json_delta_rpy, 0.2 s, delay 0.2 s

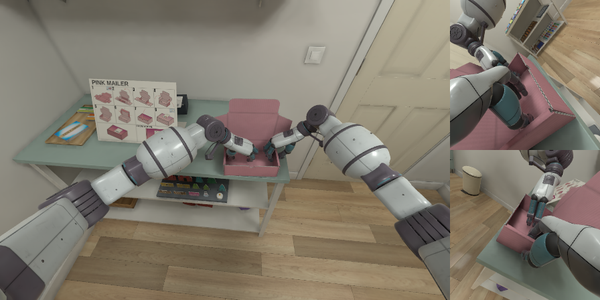R 756 -172 829, 1 3 -100, -2 100 3, 4, tips 22 59 149, 29 82 154, 6 84 153. L 739 -8 834, 34 -2 -94, -2 100 -3, 51, tips 21 -22 153, 30 -93 155, 6 -94 154. Base. Head 6 47. Camera 172 8 1483, 68 7 -73, 10 -99 0

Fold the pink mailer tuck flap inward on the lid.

{"right": {"grip": 0.00}, "left": {"position": {"x": 0.3, "y": -0.2, "z": -9.1}, "rotation": {"roll": 0.1, "pitch": -0.2, "yaw": 0.0}}}
